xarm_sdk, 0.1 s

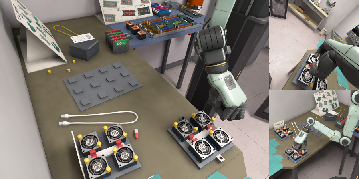R 377 274 105, 0 0 -100, 9 100 0, 8, tips 22 37 129, 24 76 131, 7 52 89, -13 48 79. Base. Camera 886 401 594, -47 -55 -69, -79 61 5
arm.set_servo_cartesian([377.2, 274.1, 105.1, 179.9, -0.1, 175.0])
arm.set_gripper_position(58)
arm.move_thumb(22.4, 37.0, 128.7)
arm.move_index(23.5, 75.5, 130.8)
arm.move_middle(7.5, 52.4, 89.0)
arm.move_ring(-13.4, 48.2, 79.4)
base.move(0.0, 0.0, 0.0)

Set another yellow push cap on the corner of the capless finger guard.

arm.set_servo_cartesian([377.7, 273.9, 104.6, 179.9, -0.2, 175.0])
arm.set_gripper_position(60)
arm.move_thumb(22.6, 37.1, 128.6)
arm.move_index(23.4, 75.4, 130.7)
arm.move_middle(7.4, 52.6, 89.3)
arm.move_ring(-13.4, 48.2, 79.5)
base.move(4.2, -0.1, -1.6)
